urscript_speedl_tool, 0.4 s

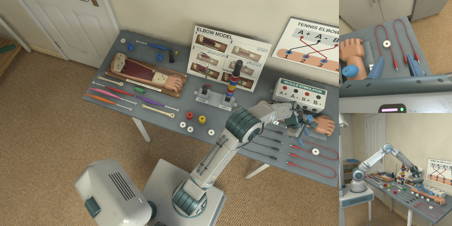R 559 1174 341, 52 77 -37, -58 -1 -82, 52. Base. Camera 1324, -7 92 39, 100 8 0

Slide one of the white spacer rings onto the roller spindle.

speedl(in_tool([0.078, -0.065, 0.165, 0.42, 0.16, -0.46]), a=5)
rq_move(135)
set_base([0.000, 0.000, 0.000])
